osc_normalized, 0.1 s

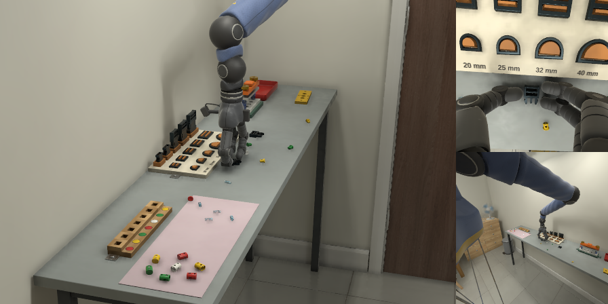R 709 -555 5, -1 0 -100, -70 -72 1, 30, tips 0 -27 159, 15 25 160, -15 25 160. Base. Camera 1591 1065 722, -44 -83 -35, -88 47 1

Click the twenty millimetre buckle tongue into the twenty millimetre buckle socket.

[0.000, 0.000, 0.000, 0.000, 0.000, 0.000, 0.62, 0.000, 0.019, 0.000, 0.000, -0.010, 0.004, 0.000, -0.016, 0.000, 0.000, 0.000, 0.000]
